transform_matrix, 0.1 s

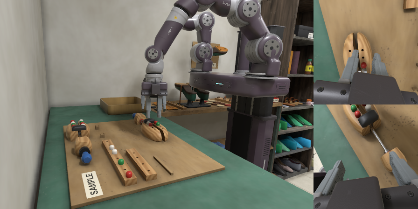R 363 -141 87, 25 59 -77, 92 -39 -1, 94. L 455 56 110, 3 12 -99, 96 -27 0, 30. Base. Camera 778 733 298, -43 -88 -19, -90 44 3
right matrix: 0.306 0.920 0.246 0.363 0.704 -0.393 0.592 -0.141 0.641 -0.008 -0.767 0.087; gripper: 0.094
left matrix: 0.272 0.962 0.030 0.455 0.955 -0.273 0.116 0.056 0.120 -0.003 -0.993 0.110; gripper: 0.030
base: 0.000 0.000 0.000

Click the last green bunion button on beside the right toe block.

right matrix: 0.307 0.920 0.245 0.364 0.704 -0.393 0.591 -0.140 0.640 -0.009 -0.768 0.087
left matrix: 0.517 0.854 0.060 0.502 0.848 -0.521 0.095 0.101 0.113 0.002 -0.994 0.111
